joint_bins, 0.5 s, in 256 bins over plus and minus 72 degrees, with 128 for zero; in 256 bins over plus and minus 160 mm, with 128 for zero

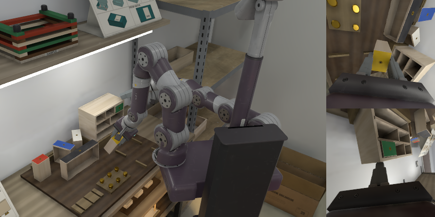R joints -29 91 -11 23 -108 -58 88, 580 305 235, 1 93 -38, -100 1 0, 0. L joints 32 1 37 136 5 -25 -83, 315 358 162, 42 30 -86, 61 61 51, 40. Torso joints 755. Base. Camera -866 490 1042, 83 -23 -51, -22 -97 8

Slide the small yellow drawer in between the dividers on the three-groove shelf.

128 128 128 129 128 128 127 1 91 136 150 122 163 74 119 1 129 128 128 128
